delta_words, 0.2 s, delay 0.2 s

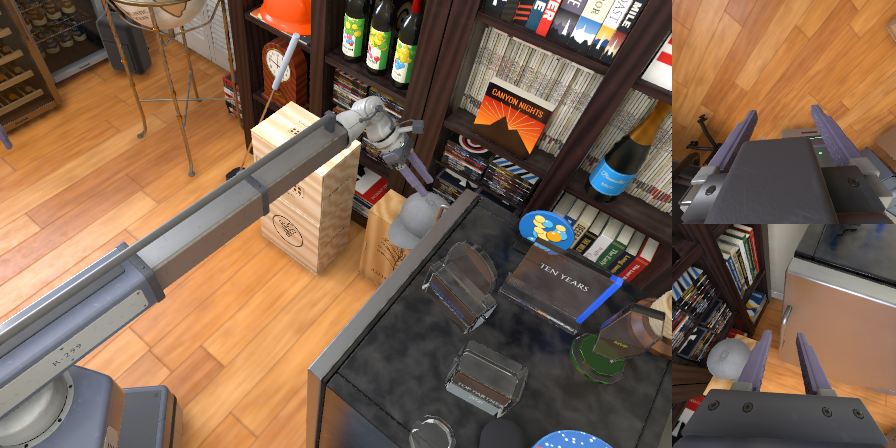R 271 880 787, 66 69 -28, -39 0 -92, 36. L -873 952 937, 0 100 0, 99 0 10, 80. Camera 1697, 5 80 60, 100 -6 0

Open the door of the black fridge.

R down 48 tipaway 0 L down 48 near 1
